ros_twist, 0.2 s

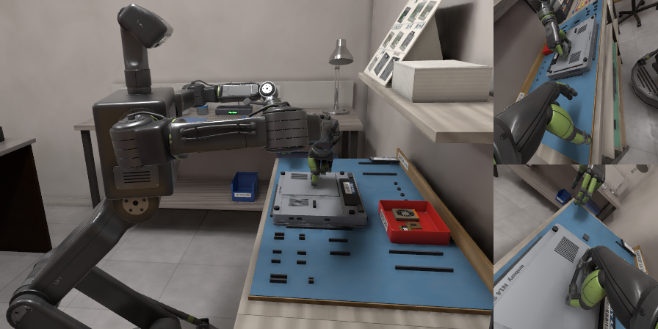R 504 56 46, -5 -1 -100, 23 97 -2, 19, tips 17 23 107, 17 69 108, 6 46 62, -10 42 56, -22 41 51. L 448 349 81, -1 1 -100, -35 94 1, 86, tips 15 3 125, 24 -98 126, 6 -97 125, -10 -40 66, -22 -39 60. Base. Camera 205 -1072 485, 8 95 -31, 100 -9 -3

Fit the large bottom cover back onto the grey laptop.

right_twist: {linear: {x: 0.000, y: 0.005, z: -0.020}, angular: {x: 0.00, y: 0.00, z: 0.00}}
right_gripper: {position: 0.004}
right_thumb: {thumb_x: 0.000, thumb_y: 0.000, thumb_z: 0.000}
right_index: {index_x: 0.000, index_y: 0.000, index_z: 0.000}
right_middle: {middle_x: 0.000, middle_y: 0.000, middle_z: 0.000}
right_ring: {ring_x: 0.000, ring_y: 0.000, ring_z: 0.000}
right_little: {little_x: 0.000, little_y: 0.000, little_z: 0.000}
left_twist: {linear: {x: 0.000, y: 0.000, z: 0.000}, angular: {x: 0.00, y: 0.00, z: 0.00}}
left_gripper: {position: 0.086}
left_thumb: {thumb_x: 0.000, thumb_y: 0.000, thumb_z: 0.000}
left_index: {index_x: 0.000, index_y: 0.000, index_z: 0.000}
left_middle: {middle_x: 0.000, middle_y: 0.000, middle_z: 0.000}
left_ring: {ring_x: 0.000, ring_y: 0.000, ring_z: 0.000}
left_little: {little_x: 0.000, little_y: 0.000, little_z: 0.000}
cmd_vel: {linear: {x: 0.000, y: 0.000}, angular: {z: 0.00}}
